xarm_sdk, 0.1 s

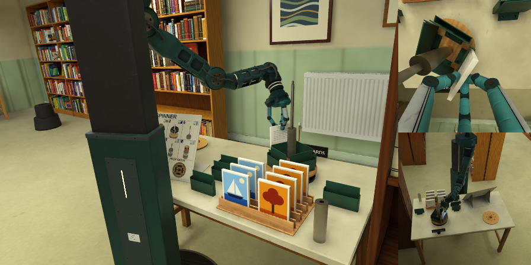R 364 -448 920, -2 -5 -100, 78 62 -5, 5, tips 0 -18 153, 6 3 151, -6 4 150. Base. Camera -884 -548 1333, 88 34 -32, 33 -94 -8
arm.set_servo_cartesian([364.2, -448.5, 920.4, -177.0, 1.5, 128.3])
arm.set_gripper_position(26)
arm.move_thumb(0.0, -17.6, 152.9)
arm.move_index(6.0, 3.5, 150.9)
arm.move_middle(-6.2, 3.6, 150.4)
base.move(0.0, 0.0, 0.0)

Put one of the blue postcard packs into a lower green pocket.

arm.set_servo_cartesian([365.1, -449.2, 911.3, -177.0, 1.7, 128.3])
arm.set_gripper_position(0)
arm.move_thumb(0.0, -0.3, 144.6)
arm.move_index(-9.5, -5.3, 140.0)
arm.move_middle(8.5, -5.3, 140.4)
